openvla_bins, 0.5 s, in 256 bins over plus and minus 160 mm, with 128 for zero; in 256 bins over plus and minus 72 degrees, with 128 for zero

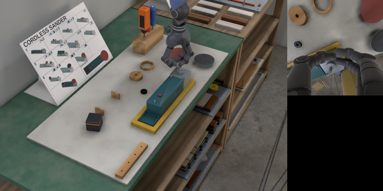R 145 -136 1847, 0 77 63, 86 -33 40, 0, tips 0 -12 158, 15 9 159, -15 11 160. Base. Camera 1158, 0 -77 -63

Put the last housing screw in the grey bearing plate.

129 127 129 128 128 128 0 128 128 128 128 128 128 128 128 128 128 128 128
